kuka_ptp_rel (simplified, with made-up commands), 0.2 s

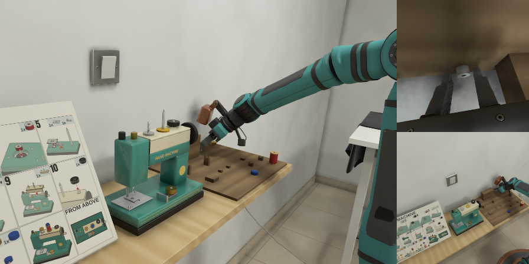R joints 16 -2 120 50 37 -76, 713 -77 30, 62 30 -72, -43 90 0, 31. Base. Camera -19 846 405, 61 -75 -27, -76 -65 7

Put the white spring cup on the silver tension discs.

PTP_REL {A1 -0.01, A2 0.06, A3 0.09, A4 0.16, A5 -0.10, A6 -0.19}
